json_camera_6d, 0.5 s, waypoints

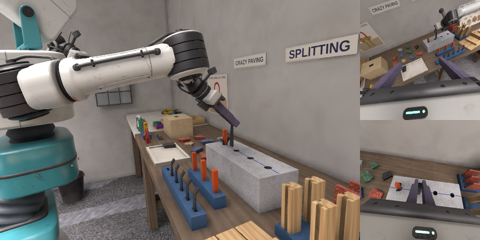R 205 9 816, 72 61 33, 29 16 -94, 13. L -316 -198 962, 85 52 13, 0 24 -97, 128. Base. Camera 399, -7 -98 -19
{"right": {"position": [0.205, 0.009, 0.816], "rotation": [0.631, -0.773, 0.064, 0.295, 0.163, -0.942], "gripper": 0.013}, "left": {"position": [-0.316, -0.198, 0.962], "rotation": [0.533, -0.822, -0.202, 0.001, 0.239, -0.971], "gripper": 0.128}, "base": [0.000, 0.000, 0.000]}

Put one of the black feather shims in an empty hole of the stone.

{"right": {"position": [0.220, 0.012, 0.821], "rotation": [0.633, -0.772, 0.062, 0.295, 0.166, -0.941], "gripper": 0.008}, "left": {"position": [-0.316, -0.198, 0.962], "rotation": [0.533, -0.822, -0.202, 0.001, 0.239, -0.971], "gripper": 0.128}, "base": [0.000, 0.000, 0.000]}
